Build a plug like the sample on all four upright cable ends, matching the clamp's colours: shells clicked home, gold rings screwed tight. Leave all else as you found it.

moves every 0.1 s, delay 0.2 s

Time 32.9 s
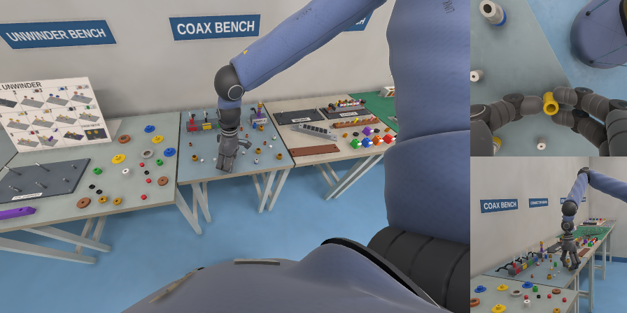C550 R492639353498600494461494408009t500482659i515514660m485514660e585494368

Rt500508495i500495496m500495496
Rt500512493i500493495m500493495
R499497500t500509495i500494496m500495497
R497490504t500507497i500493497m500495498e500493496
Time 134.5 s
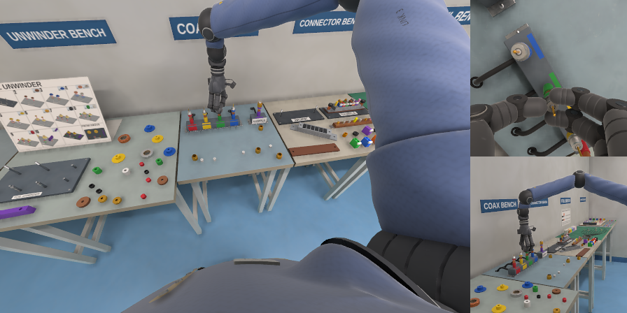C550 R478618427496600492461492408000t500487655i515510657m485506657e568501374

R498495498
R498495498
hold
hold
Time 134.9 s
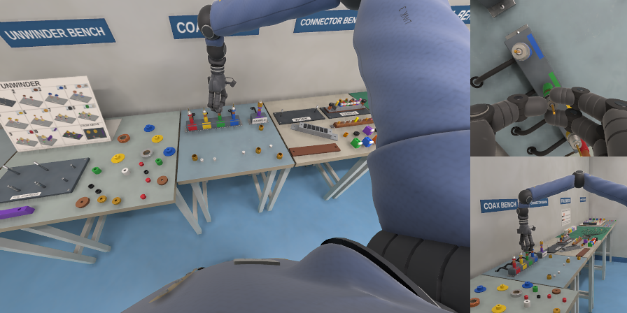C550 R479617425497600492461491408000t500487657i515510660m485506659e569500373

hold
R499498498
hold
R499498499
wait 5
Rt500503498i500496498m500499500
R498497498t500501499i500499499m500499500
R498496498t500499500i500501500m500501500
Rt500498500i500502500m500503500
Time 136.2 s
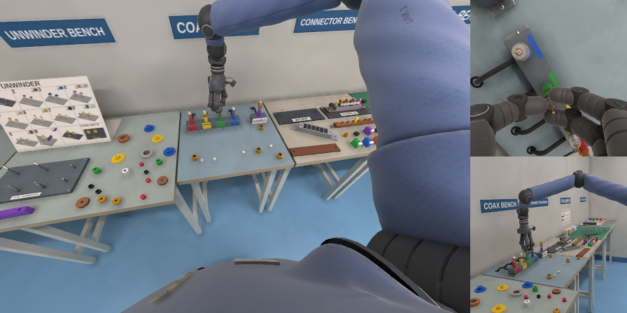C550 R479616425497600492461491408000t500487658i515510660m485505659e570500372

Rt500497500i500504500m500504500
R499496499t500496500i500505500m500506500
R499487499t500489500i500512500m500515501
R499476496t500492500i500509500
